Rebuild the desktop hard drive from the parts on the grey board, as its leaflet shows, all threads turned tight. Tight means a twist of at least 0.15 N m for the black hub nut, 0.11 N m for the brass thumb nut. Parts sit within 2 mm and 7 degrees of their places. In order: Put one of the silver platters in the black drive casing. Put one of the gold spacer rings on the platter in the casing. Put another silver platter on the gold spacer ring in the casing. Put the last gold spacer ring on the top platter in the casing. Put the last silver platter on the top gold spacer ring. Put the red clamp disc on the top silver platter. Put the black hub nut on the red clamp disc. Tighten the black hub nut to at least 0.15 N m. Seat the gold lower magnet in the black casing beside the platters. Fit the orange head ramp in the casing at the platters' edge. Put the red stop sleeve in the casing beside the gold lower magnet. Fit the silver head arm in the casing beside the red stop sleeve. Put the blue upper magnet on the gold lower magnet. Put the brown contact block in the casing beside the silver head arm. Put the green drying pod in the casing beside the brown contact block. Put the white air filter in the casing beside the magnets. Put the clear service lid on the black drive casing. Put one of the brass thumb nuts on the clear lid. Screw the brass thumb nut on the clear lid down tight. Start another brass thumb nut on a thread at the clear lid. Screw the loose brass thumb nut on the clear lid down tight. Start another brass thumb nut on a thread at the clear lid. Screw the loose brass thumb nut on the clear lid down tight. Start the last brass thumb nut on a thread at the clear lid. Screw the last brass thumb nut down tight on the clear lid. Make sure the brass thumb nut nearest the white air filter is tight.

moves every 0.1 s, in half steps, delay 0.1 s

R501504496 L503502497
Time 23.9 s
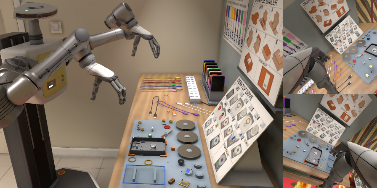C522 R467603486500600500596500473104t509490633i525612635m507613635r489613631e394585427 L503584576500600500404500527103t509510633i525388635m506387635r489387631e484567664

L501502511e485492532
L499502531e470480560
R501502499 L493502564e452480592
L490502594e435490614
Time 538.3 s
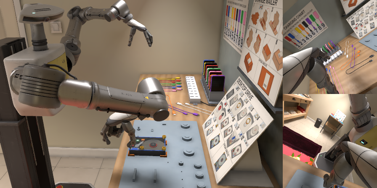C522 R478632449496600500403496525039t513513628i516589629m507547580r489544571e439562403 L496584638500600500400500509103t509510633i525388635m506387635r489387631e399546688

hold
hold
hold
hold
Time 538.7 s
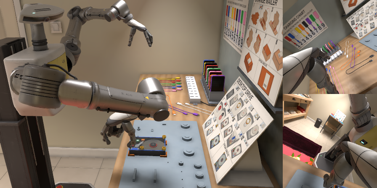C522 R478632449496600500403496525039t513513628i516589629m507547580r489544571e439562403 L497584638500600500400500509103t509510633i525388635m506387635r489387631e399546688

hold
hold
hold
hold
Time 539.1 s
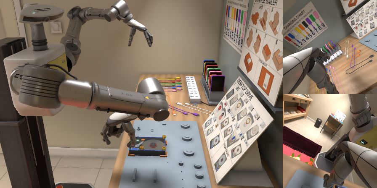C522 R478632449496600500403496525039t513513628i516589629m507547580r489544571e439562403 L497584638500600500400500509103t509510633i525388635m506387635r489387631e399546688

done
